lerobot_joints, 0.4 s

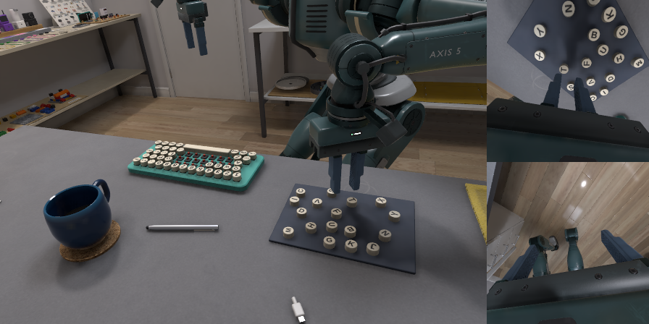R joints 108 46 -88 116 -72 98 -109, 382 -166 186, 0 0 -100, 0 -100 0, 110. L joints 118 94 -121 117 87 -88 99, 333 436 46, 0 0 -100, 97 -26 0, 23. Torso joints 251. Base. Camera 647 794 385, -30 -80 -52, -91 41 -10
{"right_j1.pos": 107.7, "right_j2.pos": 46.5, "right_j3.pos": -87.8, "right_j4.pos": 115.8, "right_j5.pos": -72.3, "right_j6.pos": 98.0, "right_j7.pos": -109.1, "right_grip.pos": 100, "left_j1.pos": 117.6, "left_j2.pos": 94.0, "left_j3.pos": -120.7, "left_j4.pos": 117.2, "left_j5.pos": 87.2, "left_j6.pos": -88.2, "left_j7.pos": 98.7, "left_grip.pos": 21, "t1.pos": 251.0, "forward.pos": 0.0, "left.pos": 0.0, "turn_left.pos": 0.0}

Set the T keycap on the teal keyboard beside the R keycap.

{"right_j1.pos": 107.7, "right_j2.pos": 46.5, "right_j3.pos": -87.8, "right_j4.pos": 115.8, "right_j5.pos": -72.3, "right_j6.pos": 98.0, "right_j7.pos": -109.1, "right_grip.pos": 100, "left_j1.pos": 116.8, "left_j2.pos": 96.5, "left_j3.pos": -120.3, "left_j4.pos": 117.3, "left_j5.pos": 85.5, "left_j6.pos": -88.5, "left_j7.pos": 97.3, "left_grip.pos": 21, "t1.pos": 251.0, "forward.pos": 0.2, "left.pos": 0.0, "turn_left.pos": 0.0}
